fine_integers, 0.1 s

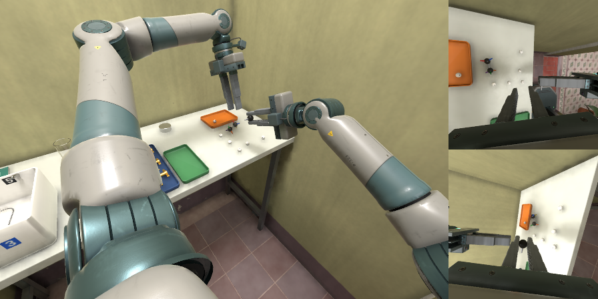R 523 504 947, 0 91 -42, -1 -42 -91, 21. L 500 576 970, 3 -34 -94, 16 -93 34, 30. Camera 102 76 1253, 46 65 -60, 82 -58 0
52304,50375,94670,-20059,36,57,2054,50025,57600,97020,27848,2357,85,2958

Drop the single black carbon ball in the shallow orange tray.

52316,50369,94676,-20058,37,52,0,49285,53757,98591,27209,584,33,2958
